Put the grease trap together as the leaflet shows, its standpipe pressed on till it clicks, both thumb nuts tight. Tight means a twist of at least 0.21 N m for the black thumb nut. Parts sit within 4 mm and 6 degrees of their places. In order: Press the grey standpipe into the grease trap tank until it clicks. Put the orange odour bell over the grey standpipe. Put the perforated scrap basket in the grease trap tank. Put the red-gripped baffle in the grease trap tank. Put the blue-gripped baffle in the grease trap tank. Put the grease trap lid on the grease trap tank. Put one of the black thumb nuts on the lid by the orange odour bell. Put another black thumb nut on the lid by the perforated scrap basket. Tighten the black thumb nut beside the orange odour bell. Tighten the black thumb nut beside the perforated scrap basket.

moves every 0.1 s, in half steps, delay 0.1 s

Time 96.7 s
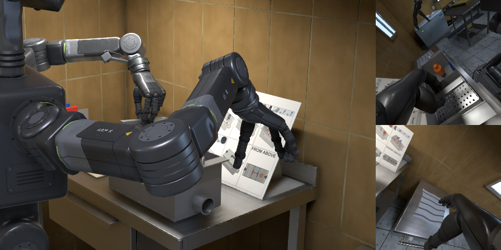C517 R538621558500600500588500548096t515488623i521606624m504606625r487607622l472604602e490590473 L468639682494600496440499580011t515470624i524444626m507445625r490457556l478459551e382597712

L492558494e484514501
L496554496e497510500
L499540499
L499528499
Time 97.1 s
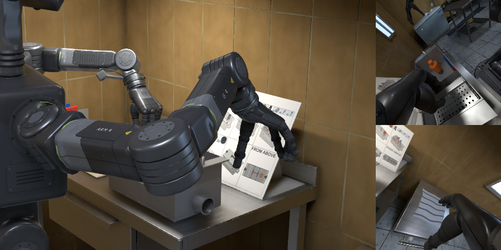C517 R538621558500600500588500548096t515488623i521606624m504606625r487607622l472604602e490589473 L467651681497600498440499580011t515470624i524444626m507445625r490457556l478459551e381599712

L499514499
L499506499
L499502499
hold
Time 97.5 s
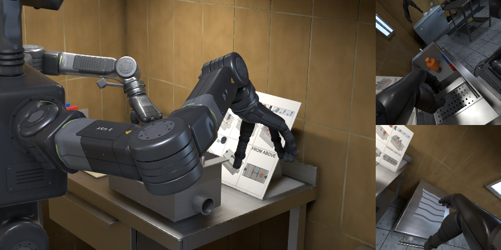C517 R538621558500600500588500548096t515488623i521606624m504606625r487607622l472604602e490589473 L467654681497600498440500580011t515470624i524444625m507445625r490457556l478459551e381600712

Lt500483495i499506498
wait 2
Lt500491498i499503499m499504498
L499500499t500501500i499500500m500501500
L499498499i500499500m500499500
L499494499t500501500i500498500m500498500
L497476503501500499500t500501500i500498500m500498500
L493454507t500502500i500497500m500497500
L480436525502500496500t500506500i500489500m500490500r500501504l500500502
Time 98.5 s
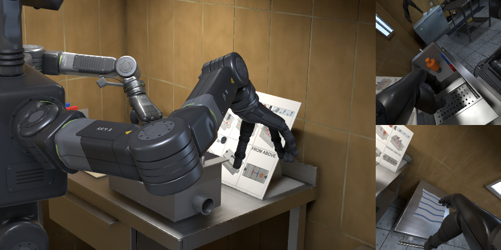C517 R538621558500600500588500548096t515488623i521606624m504606625r487607622l472604602e490589473 L467651681497600499440499580016t515473625i524442626m507442625r490457556l478459551e380599712

L467430543502498496500t500504500i500490500m500490500r500501503l500501503
L462446550503480497500t500501500r500502507l501502506
L465466547501460499500t500498500i500498500r500501504
L469482540500446500500l500500503
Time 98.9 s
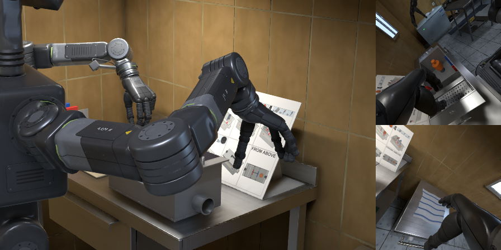C517 R538621558500600500588500548096t515488623i521606624m504606625r487607622l472604602e490589473 L461639689500600500433500574030t515477625i524432626m507432625r490459561l478460555e369597711

L471488539500440500500t500498500r500500502l500500502
L469492540500438500500r500500502l500500502
L467492546500436500500r500500502l501501502
L462494553500438500500r500500502
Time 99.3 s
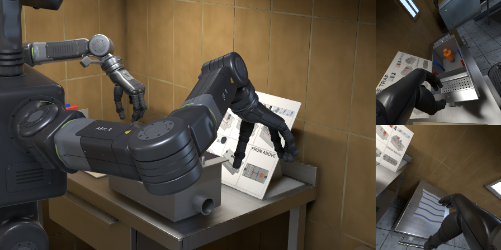C517 R538621558500600500588500548096t515488623i521606624m504606625r487607622l472604602e490589473 L455637697500600500408500540028t515475625i524432626m507432625r490459564l478460558e356598708

L459496559500438500500
L455500563500436500500
L453500564501438501500i500501500
L453500567501438501500
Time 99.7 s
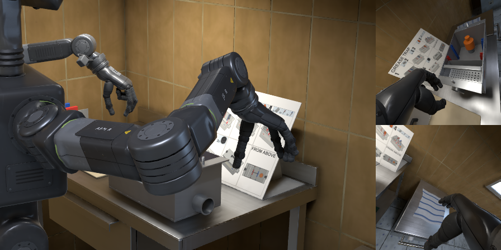C517 R538621558500600500588500548096t515488623i521606624m504606625r487607622l472604602e490589473 L448637708500600500400500503028t515474625i524432626m507432625r490459565l479461559e347600705

L455500566500438500500e464512482
L455500566500436500500e469512482
L455500566500436500500e473510487
L453498567501438501500e480506488
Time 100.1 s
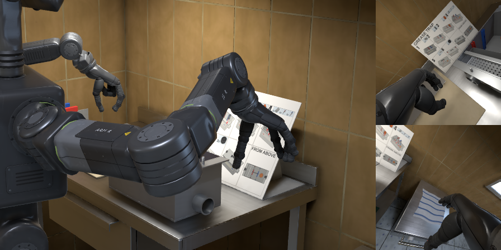C517 R538621558500600500588500548096t515488623i521606624m504606625r487607622l472604602e490590474 L437637723500600500411500455027t515474625i524433626m507432625r490459565l479461559e338602700

Re501502499 L453500564501438501500e487506493
L453500564501436501500
L455498566500436500500
L455502566499438501500
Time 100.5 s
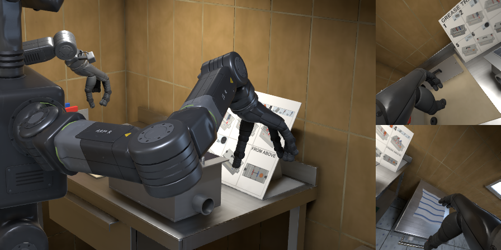C517 R538620558500600500588500548096t515488623i521606624m504606625r487607622l472604602e491590474 L428637734500600500434500424027t515474625i524433626m507432625r490459565l479461559e336603699

L455500566501438501500
L455500566501438501500
L456500564501438501500
L458500563501438501500
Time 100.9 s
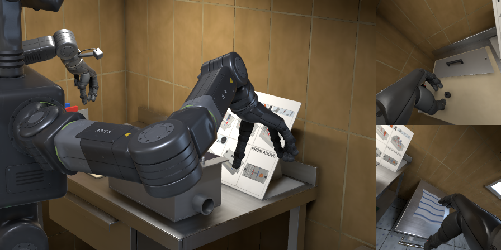C517 R538621558500600500588500548096t515488623i521606624m504606625r487607622l472604602e491590474 L418637747500600500473500404027t515474625i524433626m507432625r490459565l479461559e337602699

L461500557501438501500
L465502553500438500500
L466504549500438500500
L469504543501438501500
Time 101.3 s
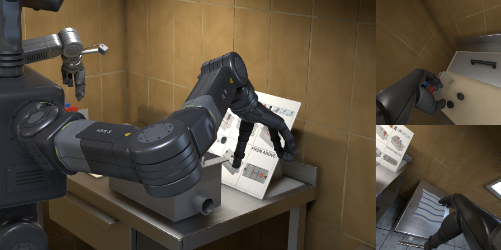C517 R538621558500600500588500548096t515488623i521606624m504606625r487607622l472604602e491590474 L408638761501600499522499402027t515474625i524433626m507432625r490459565l479461559e344601703

L474504539500440503500
L472510540499446501500
L468514545500456500500e531494512
L465526547501474501500e515496507
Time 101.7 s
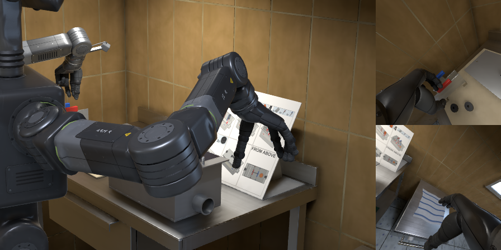C517 R538621558500600500588500548096t515488623i521606624m504606625r487607622l472604602e491590474 L402640769501600499558499419027t515474625i524433626m507432625r490459565l479461559e351600707

L469536543501490501500e504500504
L480536528e499504501
L491526511e497504500
L499512501e497502500
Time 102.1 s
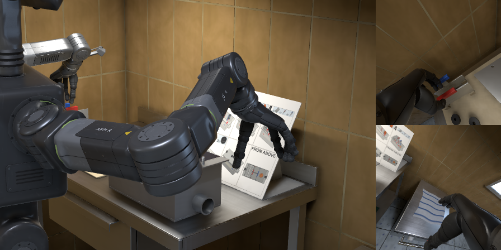C517 R538621558500600500588500548096t515488623i521606624m504606625r487607622l472604602e491590473 L397646776500600499565499424027t515474625i524433626m507432625r490459565l479461559e352600707

L501504499e497500500
hold
hold
hold
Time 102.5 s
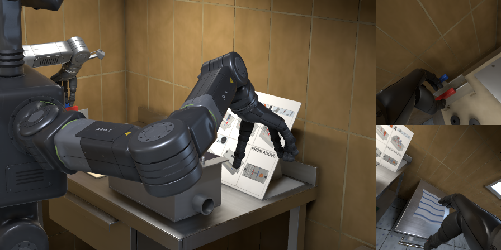C517 R538621558500600500588500548096t515488623i521606624m504606625r487607622l472604602e491590473 L397648777500600500564500424027t515474625i524433626m507432625r490459565l479461559e352600707

hold
hold
L504496499
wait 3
L501510499t500499500m499501500
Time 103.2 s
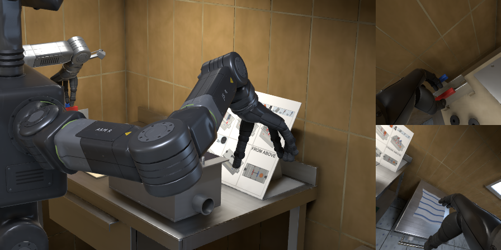C517 R538621558500600500588500548096t515488623i521606624m504606625r487607622l472604602e491590474 L397648777500600500564500424027t515474625i524433626m507432625r490459565l479461559e352600707

L501520499i500501500m499500500
L501526499m500501500
L500526497m501500500
L500520497t500499500m500501500
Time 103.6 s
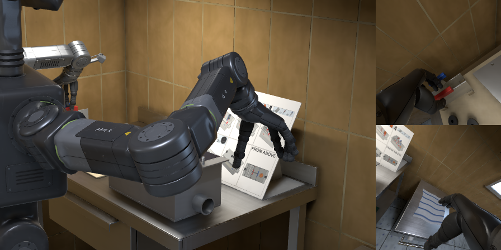C517 R538621558500600500588500548096t515488623i521606624m504606625r487607622l472604602e491590474 L397653777500600500564500424025t515474625i524434626m507433625r490459565l479461559e352601707

L501514499t500497500i500504500m500502500
Lt500495500i500506500m500505500
Lt500495500i500506500
Lt500495500i500506500m500505500
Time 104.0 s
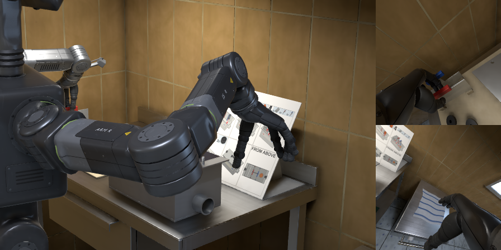C517 R538621558500600500588500548096t515488623i521606624m504606625r487607622l472604602e491590474 L397655777500600500564500424018t515470625i524438626m507436625r490459565l479461559e352601707

Lt500495500i500506500m500505500
Lt500495500i500507500m500505500
Lt499500500i500502499m500505500
Lm500505500
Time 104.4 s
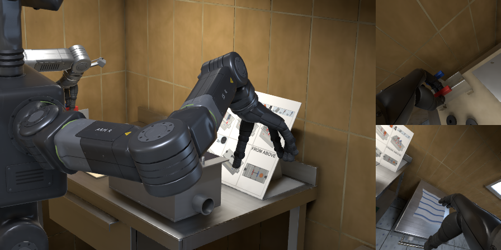C517 R538621558500600500588500548096t515488623i521606624m504606625r487607622l472604602e491590474 L397655777500600500564500424010t515467625i524443627m507442625r490459565l479461559e352601707

Lt500500499m500505500
Lt501491498i499505499m499501499
Lt502482495i498509498m499504497r500500498l500499498
Lt502475491i498512496m499507495r500500497l500500497
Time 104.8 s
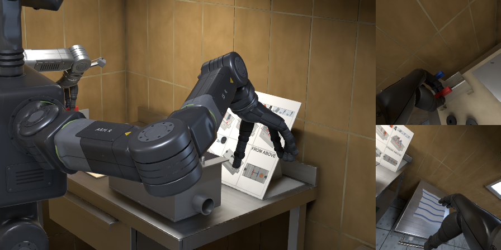C517 R538621558500600500588500548096t515488623i521606624m504606625r487607622l472604602e491590474 L397655777500600500564500424009t515467625i524444626m506444626r490459565l479461559e352601707

L499496499t502476491i497513495m499510495l501500497
L499478499r500500497l501500498
L501452499r500500497l501499498
L503420497l500500498
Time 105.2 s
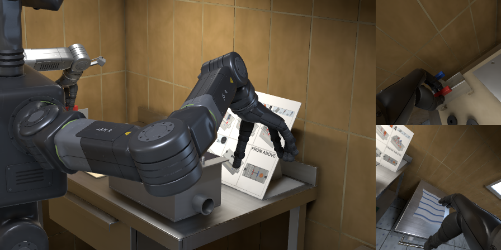C517 R538621559500600500588500548096t515488623i521606624m504606625r487607622l472604602e491590474 L397651777500600499564500424007t515465625i523444626m505444625r490459561l479460556e352601707

L504394496r500500497l500500498
L510380490
L519382485i498514495r500499497l500499498
L532388472e531474506
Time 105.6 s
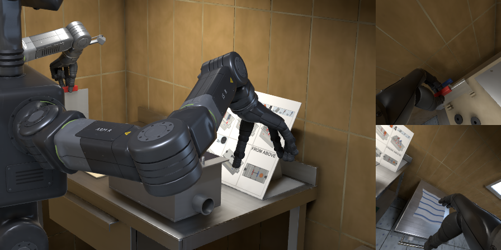C517 R538621558500600500588500548096t515488623i521606624m504606625r487607622l472604602e491590473 L398633776500600500564500423007t515465625i523444626m505444625r490459559l479460554e353599707

L543398464500504500500e534470506
L547422460500522500500r499499499l500499499
L545446463500544500500
L543464461500558500500
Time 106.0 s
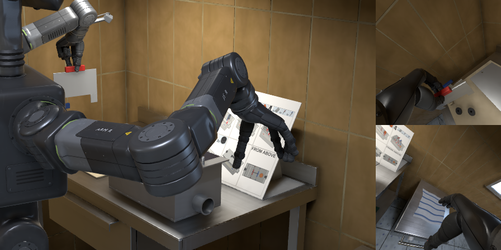C517 R538621558500600500588500548096t515488623i521606624m504606625r487607622l472604602e491590474 L408614769500600500553500415007t514466625i524445626m505443625r490458557l478459552e358594709

L545470460500562500500
L552478456500564500500
L559482452500564500500
L566488445500564500500
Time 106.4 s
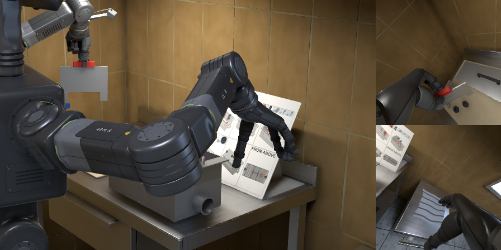C517 R538621558500600500588500548096t515488623i521606624m504606625r487607622l472604602e491590474 L416611762500600500516500401007t514466625i524445626m505443625r490458557l478459552e355595708

L569490442500564500500
L571494438500564500500
L571494435499564499500
L568496432499562499500
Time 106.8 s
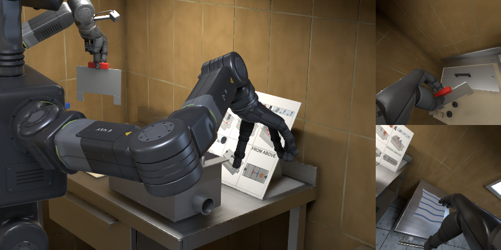C517 R538621558500600500588500548096t515488623i521606624m504606625r487607622l472604602e491590474 L432610749499600500467500406006t514466625i524445626m505443625r490458557l478459552e355595708

L565496429499564499500
L562496429499564499500e508492500
L559494426499564499500
L557494423500564500500t503478492i497514494r500499499l500499499
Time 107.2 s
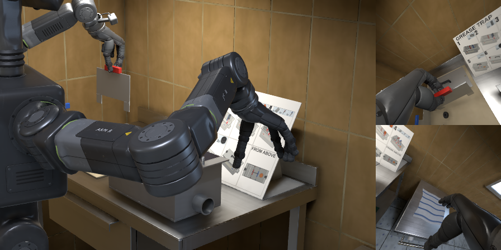C517 R538621558500600500588500548096t515488623i521606624m504606625r487607622l472604602e491590474 L445610735499600500429500429006t514466625i524445626m505443625r490458557l478459552e357594708

L554496420500564500500
L553496419499564499500
L548496418499562499500
L546496415499562499500
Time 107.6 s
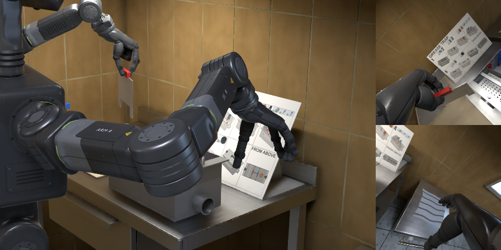C517 R538621558500600500588500548096t515488623i521606624m504606625r487607622l472604602e491590474 L454610721499600500408500462006t514466625i524445626m505443625r490457556l478458551e360593709

L544496413499564499500e532488505
L541496413499564499500
L537496412500562500500
L533498413500562500500
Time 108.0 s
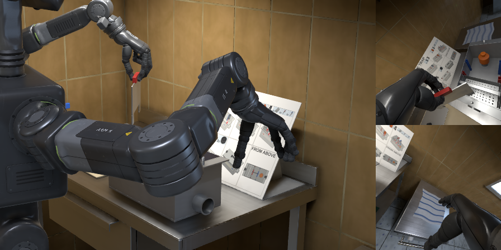C517 R538621558500600500588500548096t515488623i521606624m504606625r487607622l472604602e491590474 L464610701500600501401500511006t514466625i524445626m505443625r490457556l478458551e369591711

L531496417499564501500
L528498428499564501500
L525498437499564499500
L521502447499564499500e554498498
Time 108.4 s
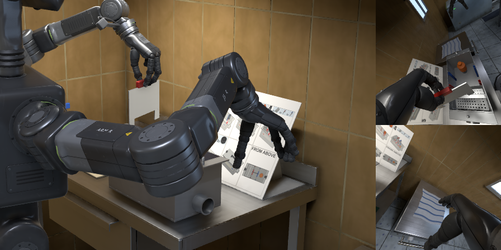C517 R538621558500600500588500548096t515488623i521606624m504606625r487607622l472604602e491590474 L471610687500600501415499553006t514466625i524445626m505443625r490457556l478458551e381591711

L519502451499560499500t505478492i496514493e557494495
L521508444497540503500
L525512437496520504500
L524516447497508506500
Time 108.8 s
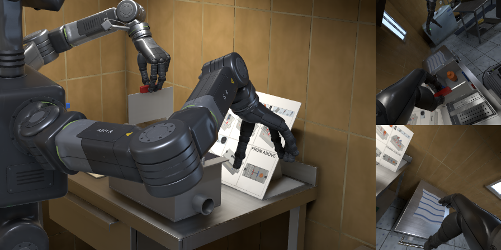C517 R538621558500600500588500548096t515488623i521606624m504606625r487607622l472604602e491590474 L475612675498600499435500576007t515466625i522445625m505444625r490457556l478458551e392590711

L516518465496502504500
L507516485
L502510496497498503500t503478492i499515494m500508496
L499504501
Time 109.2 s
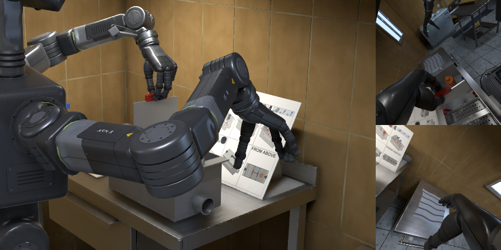C517 R538621558500600500588500548096t515488623i521606624m504606625r487607622l472604602e491590474 L478616671496600497435500576007t515466625i522445625m505444625r490457556l478458551e396591710

hold
L499498501
hold
hold
